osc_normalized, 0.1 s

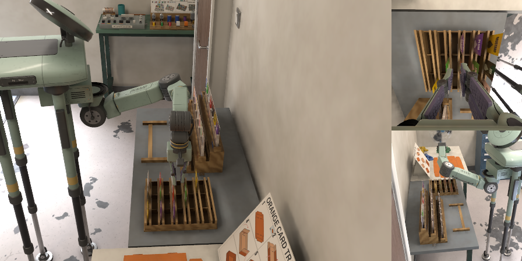R 496 -449 161, 0 1 -100, -99 17 0, 16. Base. Camera 222 -1566 1108, 24 81 -54, 97 -26 4

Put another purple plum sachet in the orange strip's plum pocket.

[-0.042, -0.097, -0.075, 0.000, 0.000, 0.000, 0.73, 0.000, 0.000, 0.000]
